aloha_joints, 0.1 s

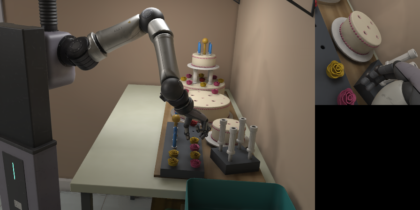R joints 138 46 -86 102 102 -60 -123, 129 -611 91, 0 0 -100, 78 -63 0, 36, tips 13 15 104, 20 64 105, 5 64 105, -8 34 55. Torso joints 774. Base. Camera -799 -1044 547, 80 51 -32, 54 -84 3
[2.415, 0.806, -1.507, 1.782, 1.787, -1.052, -2.144, 0.45, 0.013, 0.015, 0.104, 0.020, 0.064, 0.105, 0.005, 0.064, 0.105, -0.008, 0.034, 0.055, 0.774, 0.000, 0.000, 0.000]

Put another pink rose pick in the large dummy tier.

[2.414, 0.811, -1.500, 1.780, 1.791, -1.047, -2.148, 0.44, 0.013, 0.015, 0.104, 0.020, 0.064, 0.105, 0.005, 0.064, 0.105, -0.008, 0.034, 0.055, 0.774, 0.000, 0.000, 0.000]
